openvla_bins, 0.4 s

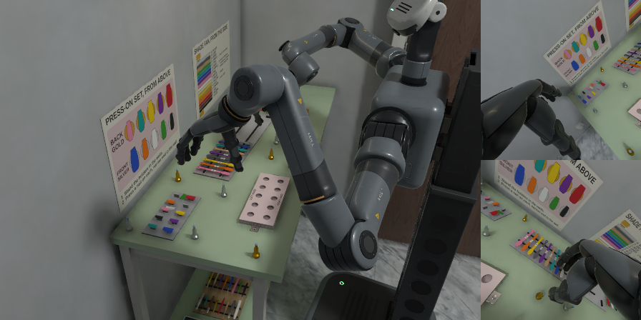R 94 -126 1369, 1 84 54, -93 -20 32, 44, tips 17 16 124, 26 75 125, 6 77 125, -13 40 67. L -57 -1 881, 0 84 54, 89 24 -38, 96, tips 17 13 122, 29 -106 123, 6 -107 125, -18 -107 121. Base. Camera 790, 0 -84 -54

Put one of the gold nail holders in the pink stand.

141 156 160 128 125 127 73 128 129 127 127 124 128 128 124 128 128 128 128 128 128 128 128 128 128 255 128 128 128 128 128 128 128 128 128 128 128 128 128 128 128
